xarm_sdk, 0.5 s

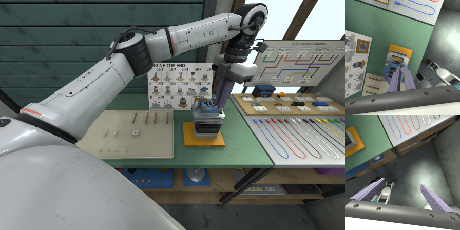R 405 -302 299, 0 0 -100, 0 -100 0, 128. L 553 99 231, 0 0 -100, -51 -86 0, 12. Base. Head 34 42. Camera 139 47 505, 62 42 -67, 56 -83 0
right.set_servo_cartesian([404.8, -302.4, 298.6, -179.9, 0.0, -0.1])
right.set_gripper_position(850)
left.set_servo_cartesian([553.3, 99.3, 230.8, -179.9, 0.1, -30.9])
left.set_gripper_position(82)
base.move(0.0, 0.0, 0.0)
head.move(34.0, 41.9)

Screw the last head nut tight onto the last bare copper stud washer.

right.set_servo_cartesian([404.8, -302.3, 298.6, -179.9, 0.0, -0.1])
left.set_servo_cartesian([553.3, 99.3, 231.7, -179.9, 0.1, -91.5])
left.set_gripper_position(2)
base.move(0.1, 0.1, 0.0)
